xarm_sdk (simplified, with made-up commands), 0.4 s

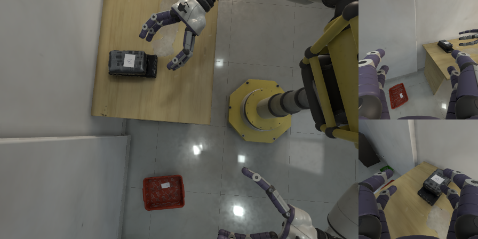R 767 -326 939, 80 46 -38, 47 -88 -5, 155, tips 29 -90 235, 29 90 235, -29 90 235, -29 -89 235. L 620 325 1079, 79 -53 -30, -56 -83 -2, 202, tips 29 117 235, 29 -117 234, -29 -117 234, -29 117 234. Camera 769 45 1769, -2 -7 -100, -98 21 1
right.set_servo_cartesian([766.7, -326.0, 939.2, -172.2, -67.2, 21.2])
right.set_gripper_position(651)
right.move_thumb(29.5, -90.4, 234.8)
right.move_index(29.5, 89.8, 234.8)
right.move_middle(-29.5, 89.8, 234.8)
right.move_ring(-29.5, -89.3, 234.7)
left.set_servo_cartesian([620.3, 325.3, 1079.3, -175.8, -72.3, -38.3])
left.set_gripper_position(850)
left.move_thumb(29.5, 116.9, 234.5)
left.move_index(29.5, -116.9, 234.5)
left.move_middle(-29.5, -116.9, 234.5)
left.move_ring(-29.5, 116.9, 234.5)

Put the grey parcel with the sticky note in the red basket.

right.set_servo_cartesian([802.7, -335.0, 928.7, -171.4, -53.7, 9.1])
right.set_gripper_position(485)
right.move_thumb(29.5, -68.4, 235.3)
right.move_index(29.5, 56.6, 235.4)
right.move_middle(-29.5, 56.6, 235.4)
right.move_ring(-29.5, -57.2, 235.1)
left.set_servo_cartesian([619.9, 325.2, 1079.5, -176.1, -72.5, -38.4])
